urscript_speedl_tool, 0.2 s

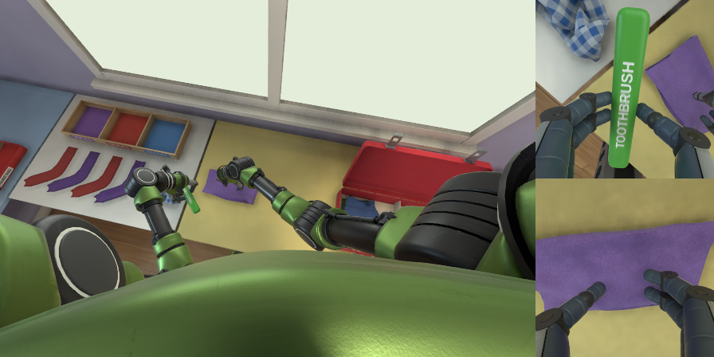R -159 955 339, 0 100 0, 97 0 -25, 44, tips 0 -31 145, 12 30 147, -12 30 146. L -325 864 271, 0 100 0, 84 0 55, 24, tips 0 20 144, 12 -21 146, -12 -21 146. Base. Head -6 69. Camera 1001, 0 93 36, 100 0 0

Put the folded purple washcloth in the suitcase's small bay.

speedl(in_tool([0.000, -0.016, 0.019, 0.00, 0.00, 0.00]), a=5) # right
rq_move(166) # right
set_thumb([0.000, 0.000, 0.000]) # right
set_index([0.000, 0.000, 0.000]) # right
set_middle([0.000, 0.000, 0.000]) # right
speedl(in_tool([-0.048, -0.046, -0.001, -0.01, -0.01, 0.12]), a=5) # left
rq_move(236) # left
set_thumb([0.000, 0.000, 0.000]) # left
set_index([0.000, 0.000, 0.000]) # left
set_middle([0.000, 0.000, 0.000]) # left
set_base([0.000, 0.000, 0.00])
set_head([0.00, 0.00])
